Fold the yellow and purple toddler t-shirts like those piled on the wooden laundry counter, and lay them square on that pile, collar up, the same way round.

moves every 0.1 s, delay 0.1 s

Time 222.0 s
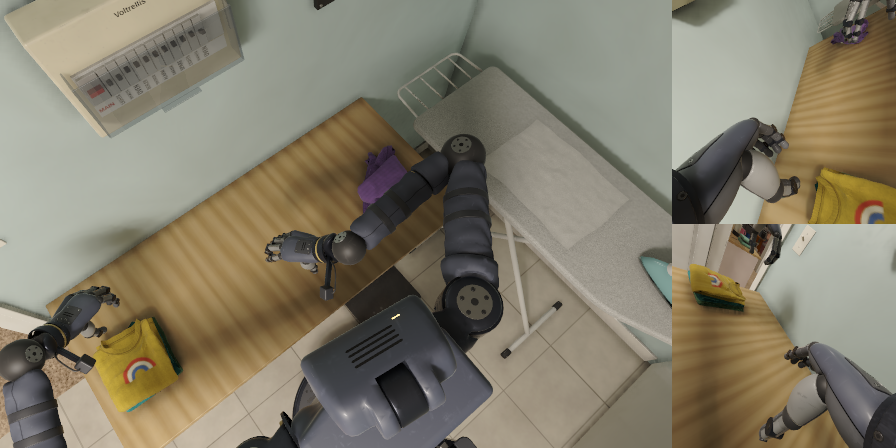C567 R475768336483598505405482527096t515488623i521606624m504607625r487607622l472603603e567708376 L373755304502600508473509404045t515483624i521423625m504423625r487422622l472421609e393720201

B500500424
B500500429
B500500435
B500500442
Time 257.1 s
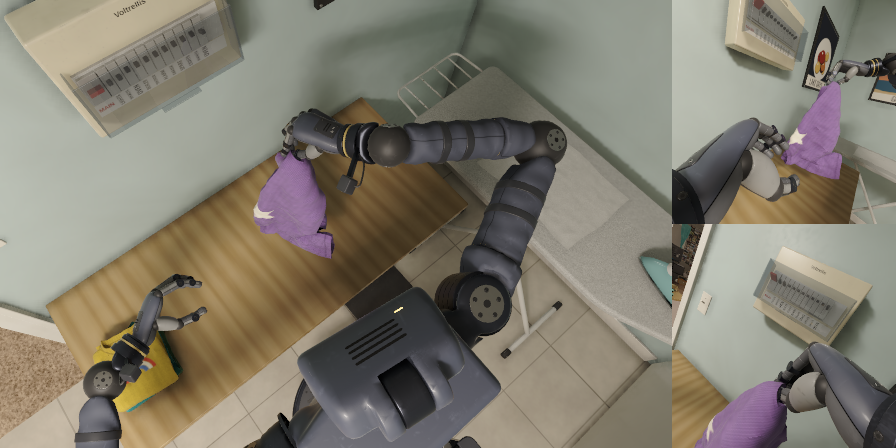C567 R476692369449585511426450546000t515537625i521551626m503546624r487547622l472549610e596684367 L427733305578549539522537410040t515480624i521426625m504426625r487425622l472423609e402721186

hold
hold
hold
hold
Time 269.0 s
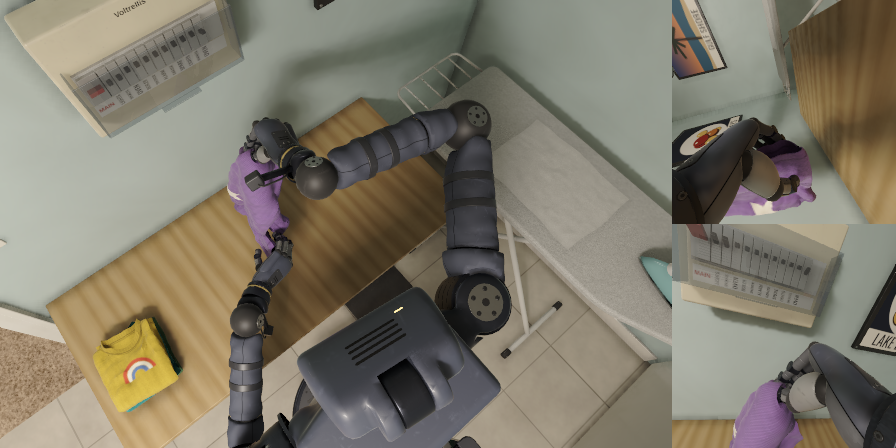C567 R456698373448583521474461589000t515537625i521551626m503546624r487547622l472549610e560679375 L457772346463544582411508455039t515480624i521427625m504427625r487427622l473424609e451776223

L499500500t500496500i500505500m500505500r500506500l500505500
L498500501t500496500i500505500m500504500r500506500l500505500
Lt500496500i500505500m500505500r500506500l500505500
Lt499495500i500506500m500505500r500506500l500505500
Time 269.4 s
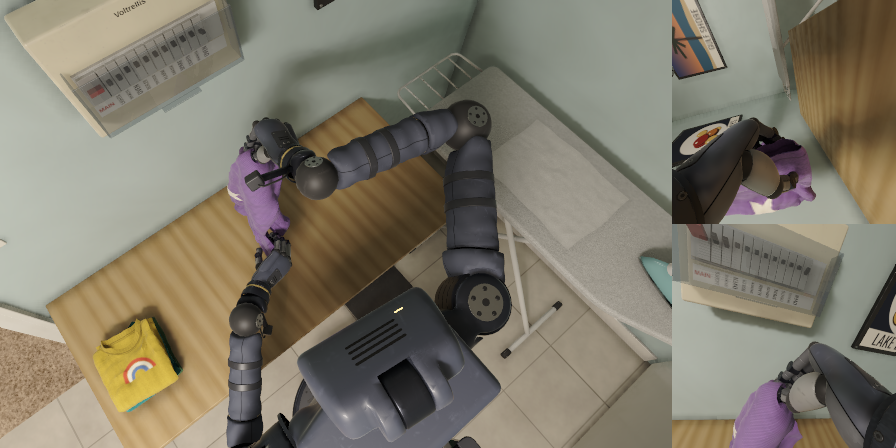C567 R456698373448583521474461589000t515537625i521551626m503546624r487547622l472549610e560679375 L456772347463544582411508455028t516476625i521433626m504433625r487434622l472431609e451775223

L499500500t499495500i500506500m500505500r500506499l500505500
Lt500495500i500506500m500505500r500506499l500505500
L499500501t500495500i500506500m500505500r500506500l500505500
Lt500495500i500506500m500505500l500505500
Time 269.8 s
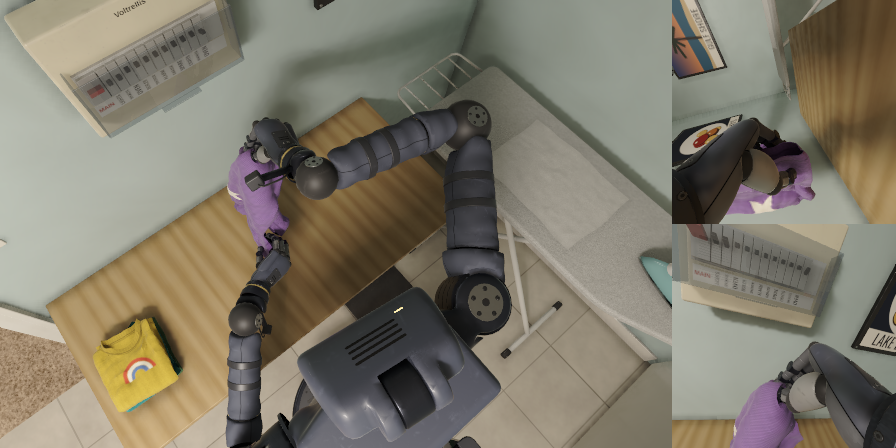C567 R456698373448583521474461589000t515537625i521551626m503546624r487547622l472549610e560679375 L456772347463544582411508455015t515470625i521440626m504439625r487442621l472437609e450775224

Lt500495500i500506500m500505500r500505500l500505500
Lt500495500i500506500m500505500r500506500l500505500
Lt500495500i500506499m500505500r500506500l500505500
Lt500495500i500507499m500505500r500506500l500505500
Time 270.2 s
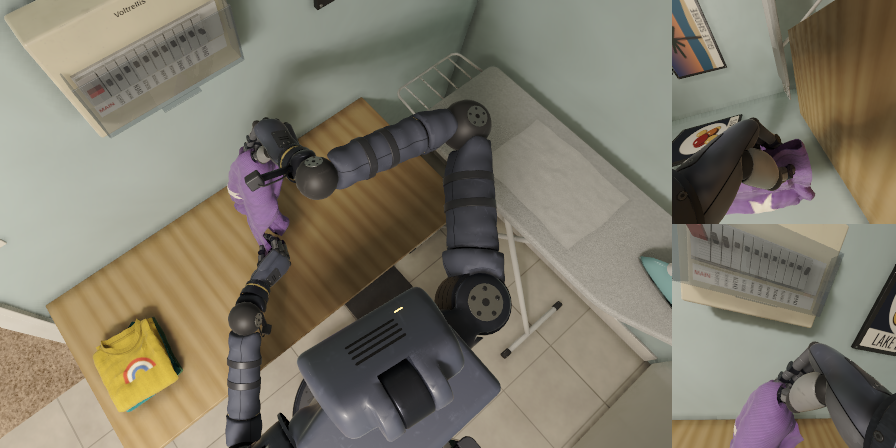C567 R456698373448583521474461589000t515537625i521551626m503546624r487547622l472549610e560679375 L456773347463544582411508455003t515464625i521447626m504445625r487448622l472443609e450775224

Lt500494500m500505500l500505500
Lt500493500m500505500l500505500
Lt500493499i500503499m500501500l501504500
Lt502482494i499510497m500504498
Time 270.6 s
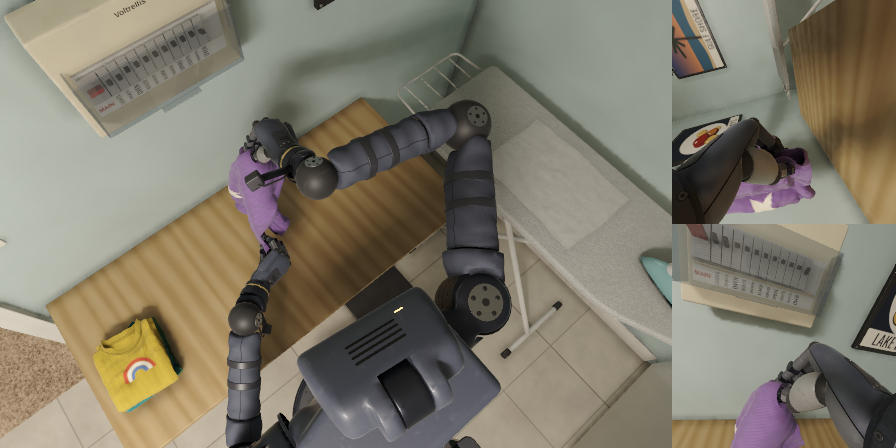C567 R456698373448583521474461589000t515537625i521551626m503546624r487547622l472549610e560679375 L456773347463544582411508455000t515463626i521450626m504450626r487453622l472449609e450775224

Lt503469487i498517493m500508496
Lt505462480i497522489m501510494
hold
hold
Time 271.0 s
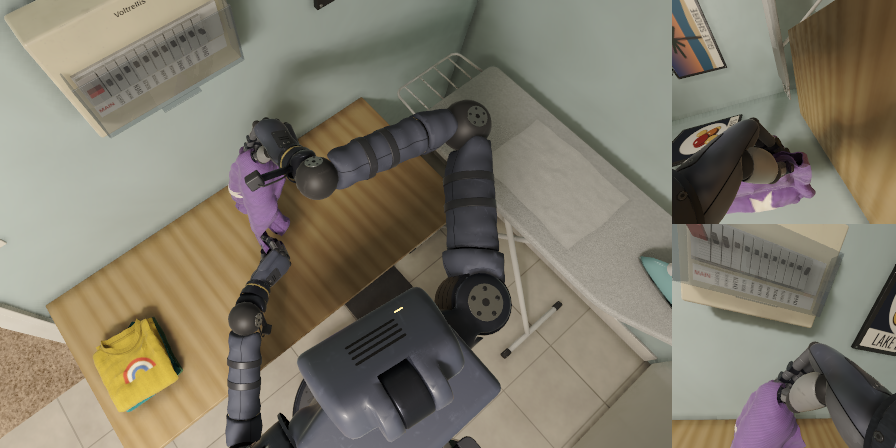C567 R456698373448583521474461589000t515537625i521551626m503546624r487547622l472549610e560679375 L456773347463544582411508455000t514460625i521450626m504450626r487453622l473451609e450775224

hold
hold
hold
Li497521490
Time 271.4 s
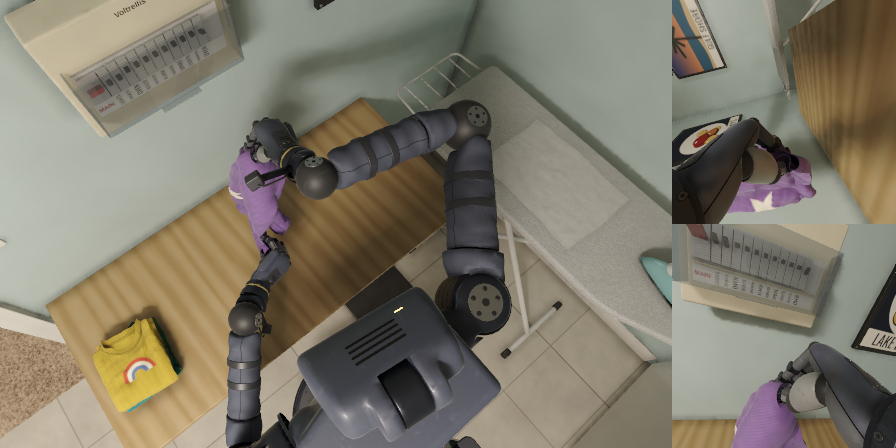C567 R456698373448583521474461589000t515537625i521551626m503546624r487547622l472549610e560679375 L456773347463544582411508455000t514459625i522450626m506449626r487453622l473451609e450775224

hold
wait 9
R495508504498498498500 L505499491496499498500
R490517507497497497500 L510498482492498495500
R489522508496497496500 L512498479490497494500e508502494
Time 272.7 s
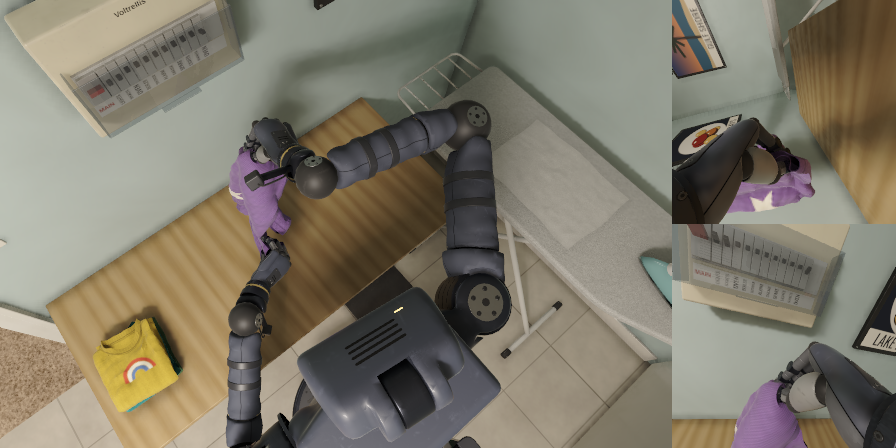C567 R455699374449584519473463589000t515537625i521551626m503546624r487547622l472549610e560680375 L456772346463546580411508455000t514459625i522450625m506449626r487453622l473451609e451776223

R489522508496497496500 L512497480490497494500e500500495
R489522508496497496500 L511497481490498495500
R489522507497497496500 L510496482490498495500
R490523506497497496500 L509496483490498494500
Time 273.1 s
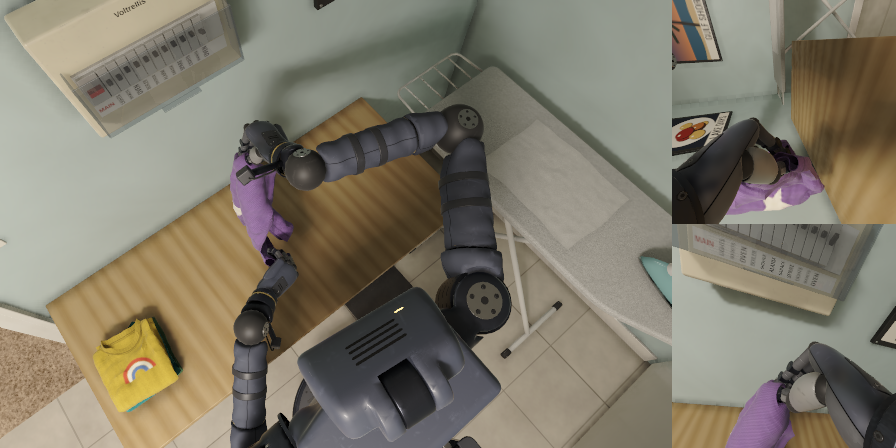C567 R451709377453588512467470589000t515537625i521551626m503546624r487547622l472549610e558684376 L462772337464561571414508450000t514459625i522450625m506449626r487453622l473451609e453776221

R491524506496497496500e494506500 L509496484491497494500t506466482e499500503
R491523506496497496500 L508496486491497494500e491498504
R491523505496497496500 L506496487490498494500
R491525505496497495500 L505494488490498493500
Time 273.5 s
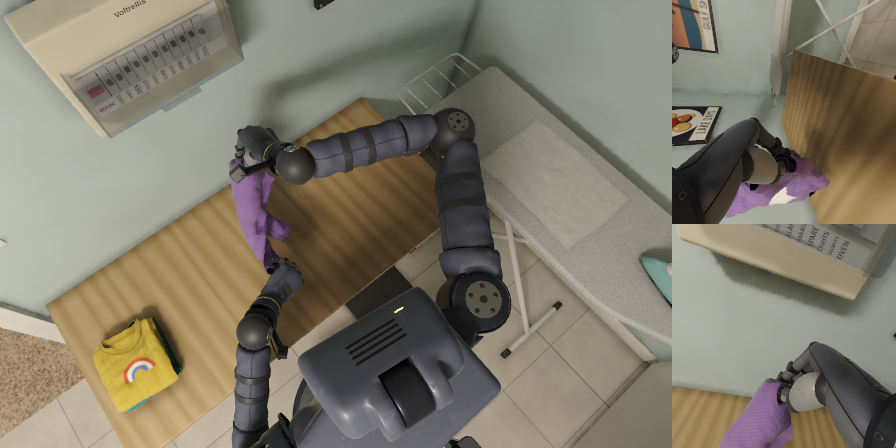C567 R447719380459591505461477589000t515537625i521551626m503546624r487547622l472549610e555687376 L466771329468573560416508446000t513458625i522451625m506448626r487453622l473451609e452776222

R492525505497497495500 L505492489490497493500e494498513
R492525505497497495500 L506489489490496492500e487496515
R492525505497496495500 L505488488489496492500e488496516
R492526504496496495500 L504487489489496492500e488495518
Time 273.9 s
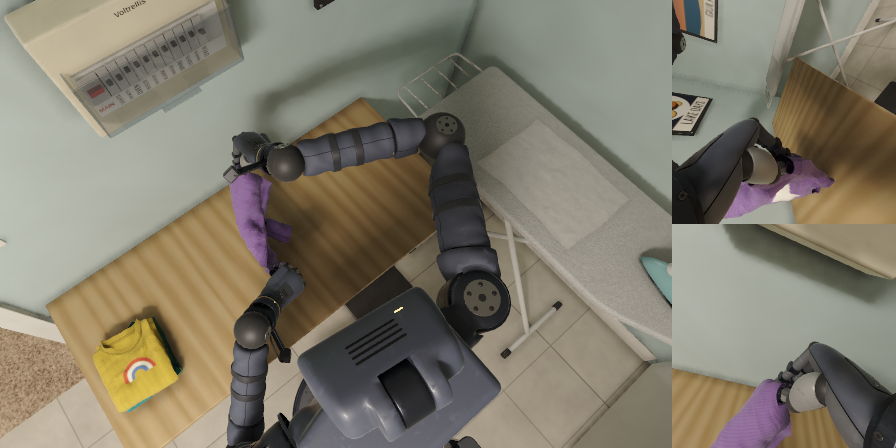C567 R443730381465594499455485588000t515537625i521551626m503546624r487547622l472549610e551691376 L468768324474584547420509441000t513458624i522451625m506448626r487453622l473451609e449775227

R492526504496497496500 L503487491490496492500e484493519
R493528504497497495500 L502488492490497492500e481492518
R493529503497497495500 L502489493490497492500e481491517
R493528502497497495500 L500491495490496492500e487492516
